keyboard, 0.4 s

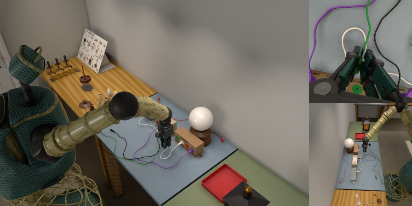R 0 1258 1237, 0 100 -1, -56 0 83, 11. Camera 1335, -3 61 79, 100 6 0

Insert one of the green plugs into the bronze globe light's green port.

> d5 f8 w11 q3 x11
